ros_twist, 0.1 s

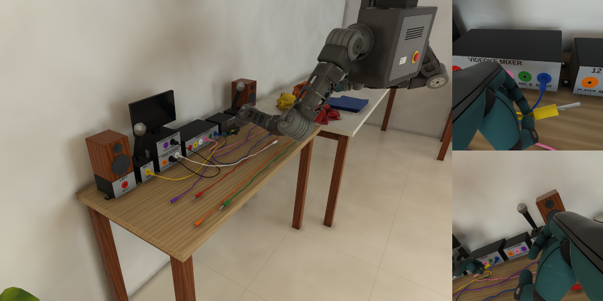R 345 -98 248, 8 89 -44, 99 -2 15, 9, tips 18 30 106, 18 64 108, 7 43 75, -10 40 66. L 556 335 65, 32 -36 -88, -73 -68 1, 0, tips 18 -36 106, 19 -52 108, 6 -44 66, -10 -42 59. Base. Camera -558 1273 726, 69 -56 -46, -64 -77 -1

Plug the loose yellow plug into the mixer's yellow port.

right_twist: {linear: {x: 0.000, y: 0.000, z: 0.000}, angular: {x: 0.00, y: 0.00, z: 0.00}}
right_gripper: {position: 0.009}
right_thumb: {thumb_x: 0.000, thumb_y: 0.000, thumb_z: 0.000}
right_index: {index_x: 0.000, index_y: 0.000, index_z: 0.000}
right_middle: {middle_x: 0.000, middle_y: 0.000, middle_z: 0.000}
right_ring: {ring_x: 0.000, ring_y: 0.000, ring_z: 0.000}
left_twist: {linear: {x: -0.044, y: 0.137, z: 0.010}, angular: {x: -0.02, y: 0.00, z: 1.18}}
left_gripper: {position: 0.000}
left_thumb: {thumb_x: 0.000, thumb_y: 0.000, thumb_z: 0.000}
left_index: {index_x: 0.001, index_y: 0.011, index_z: -0.009}
left_middle: {middle_x: 0.000, middle_y: -0.002, middle_z: -0.019}
left_ring: {ring_x: 0.000, ring_y: -0.008, ring_z: -0.009}
cmd_vel: {linear: {x: 0.000, y: 0.000}, angular: {z: 0.00}}
